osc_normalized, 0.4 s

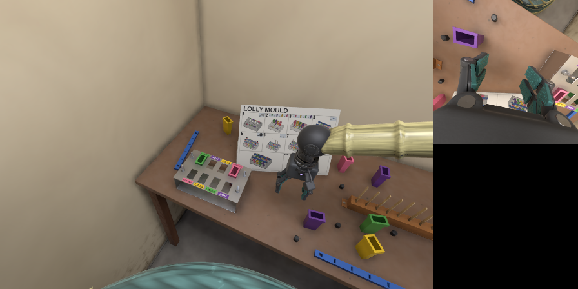R 593 -62 167, 1 1 -100, -6 100 1, 74. Base. Camera 126 30 780, 66 26 -71, 37 -93 0

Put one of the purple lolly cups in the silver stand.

[-0.084, -0.509, -0.088, -0.008, -0.009, 0.035, -0.33, 0.000, 0.000, 0.000]
